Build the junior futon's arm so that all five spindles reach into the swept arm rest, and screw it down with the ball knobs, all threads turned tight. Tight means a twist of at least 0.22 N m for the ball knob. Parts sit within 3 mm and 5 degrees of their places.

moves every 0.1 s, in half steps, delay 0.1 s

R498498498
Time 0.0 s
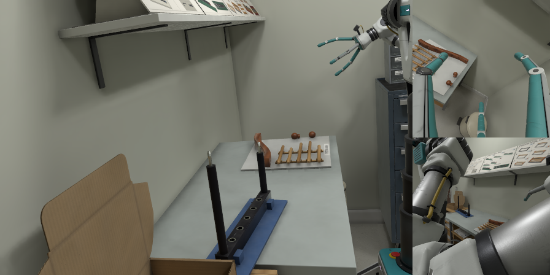C515 R644552724412543517519501598175t500404700i583548700m417548700e746575651

R495498493t500506500i495497500m505497500
R490498485t500512500i490494500m510494500
R483496476t500511500i490494500m510494500
R478496469t500511500i491495500m509495500
R480496470t500511500i490495500m510495500
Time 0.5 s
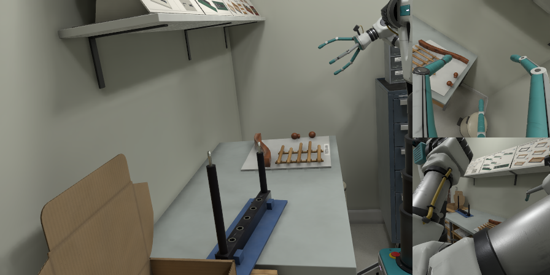C515 R643552722411543517519501598156t500416700i573542700m427542700e746575650

Rt500511500i491495500m509495500
R493498489t500511500i491495500m509495500
Rt500511500i491494500m509494500
Rt500511500i491494500m509494500
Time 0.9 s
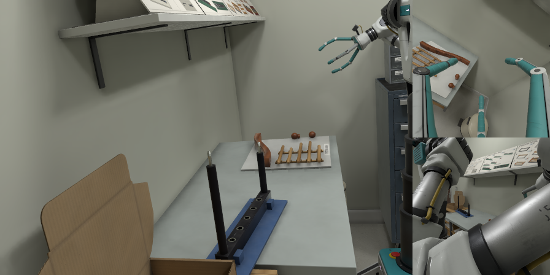C515 R641551719412543517519501598128t500430700i561536700m439536700e746575649

Rt500511500i490494500m510494500
Rt500511500i490495500m510495500
Rt500511500i490495500m510495500
R498498496t500512500i490494500m510494500
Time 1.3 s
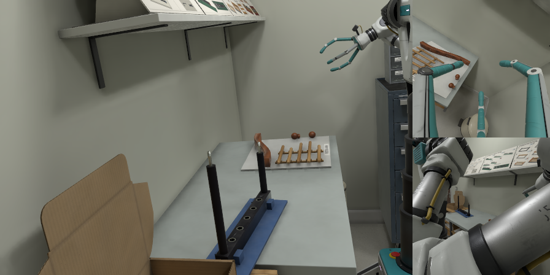C515 R641551719411543517519501598098t500446700i548528700m452528700e746575649

R495496495t500512500i490494500m510494500
Rt500512500i490494500m510494500
Rt500512500i489494500m511494500
R498498498t500513500i489494500m511494500
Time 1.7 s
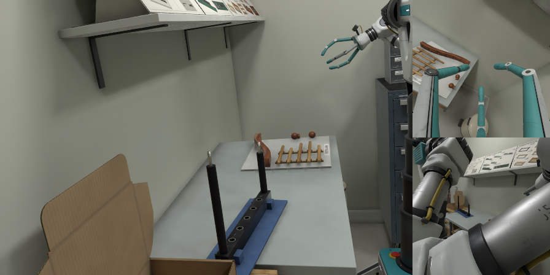C515 R641551718411543517519501598067t500462700i535520700m465520700e746575649

Rt500506500i489494500m511494500
Rt500506500i495497500m505497500
Rt500502499i499499499m501499499
Rt500511497i489493496m511493496 B500501500
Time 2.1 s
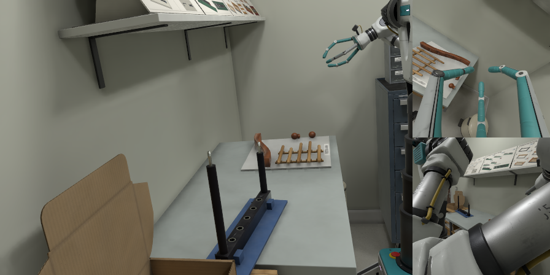C515 R641551718411543517519501598039t500474700i522513700m478513700e746575649

Rt500505498i493496498m507496498 B498506501
Rt500511497i486492496m514492496 B495515504
Rt500494502i505503502m495503502 B491526506
B487537508
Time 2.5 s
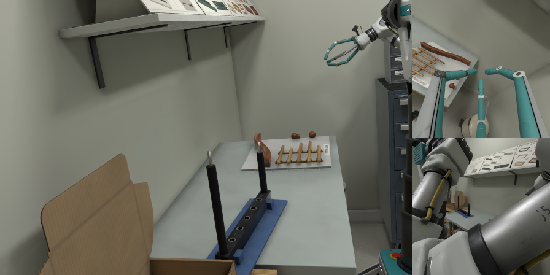C515 R641552717411543516519501598018t500484697i513507697m487507697e746575647

B484547510
B481554512
B479560514
B477563515
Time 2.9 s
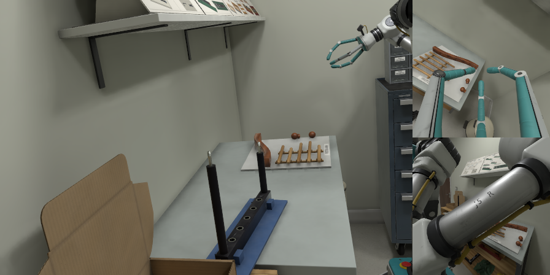C515 R639551696411543514516501599033t500476699i520511699m480511699e747575629

B477566515
B476567515
B476566515
B477563515
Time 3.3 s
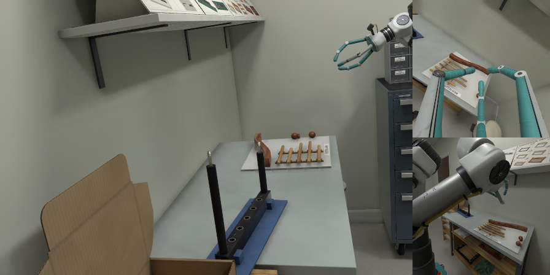C515 R638551666410543510512501599033t500476699i520511699m480511699e748575604

B479559514
B482553512
B484545510
B488536508
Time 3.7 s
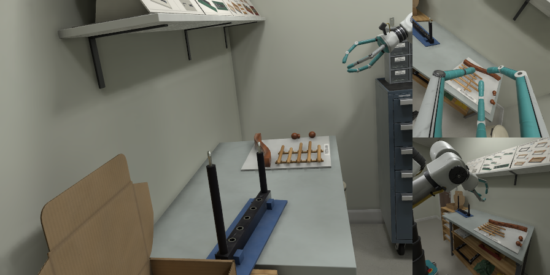C515 R638551638410543507508500600033t500476699i520511699m480511699e750575582

B491526506
B495515503
hold
hold
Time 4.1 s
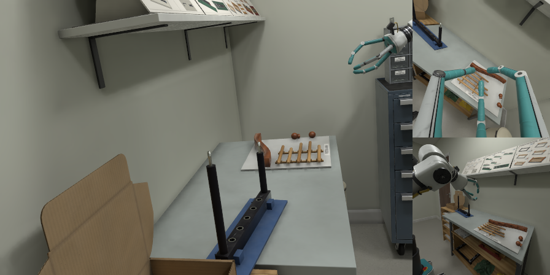C515 R638551625410543505506500600033t500476699i520511699m480511699e751575571

hold
hold
hold
hold
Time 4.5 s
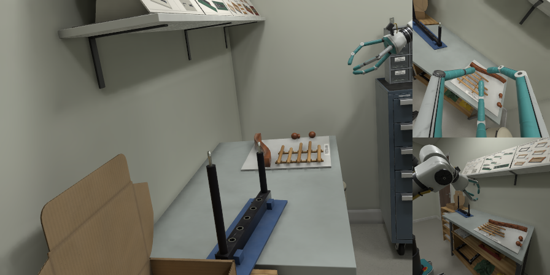C515 R638552627410543505506501600033t500476699i520511699m480511699e751575571

R497496492 B500500500
R496496497500500502500
R488494500499500504500
R478490499495500509500e493502509
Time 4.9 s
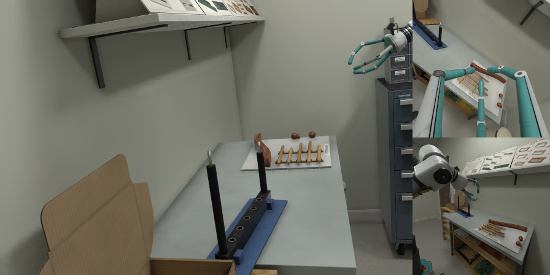C515 R638551626410543505506501600033t500476699i520511699m480511699e751575571

R467486498494498513500e493502511
R457482497490498517500e492502513
R449478496489498522500e486504514
R439472498485500526500e482508514
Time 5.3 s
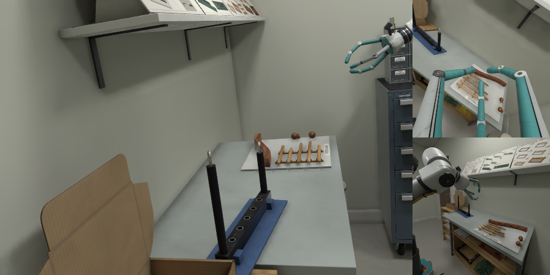C515 R634549626408538503505504600034t500476699i520511699m480511699e750576572

R429468497481500529500e478508519
R423466500476502531500e474510519
R418466502472502534500e473510522
R414466505468504536500e471512522
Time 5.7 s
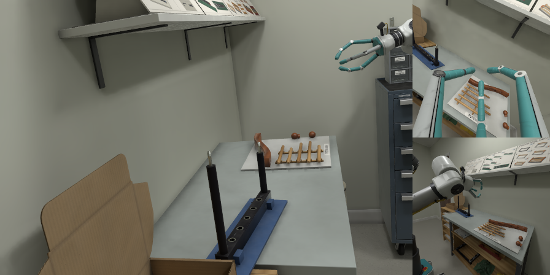C515 R624544626403524500504515599034t500476699i520511699m480511699e748577575

R412468509465506539500e469514522
R409472514459508540500e467514522
R408480518454510538500e463514523
R406490524448514535500e459514525
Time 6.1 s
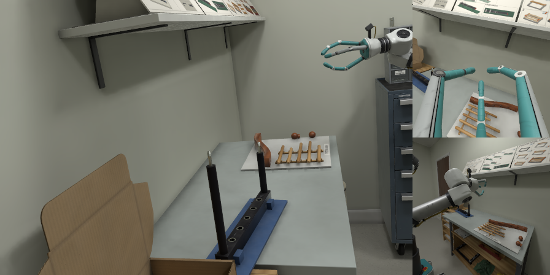C515 R610538627400505499501534594034t500476699i520511699m480511699e743578579

R405506530444518531500e457514526
R406524534441520528500e457512526
R406546538437524524500e455512526
R406572538436526516500e455510526
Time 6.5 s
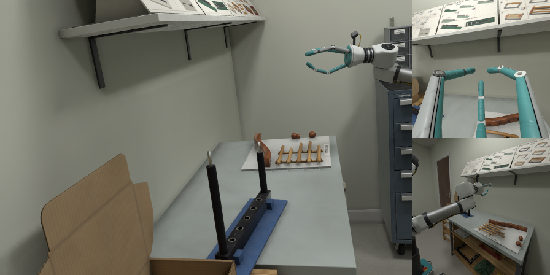C515 R595536632401488508499560580034t500476699i520511699m480511699e737580583

R410602538433530509500e455510526
R415630533432532501500e455506526
R424658524433536494500e455504528
R435686512433538484500e456500532
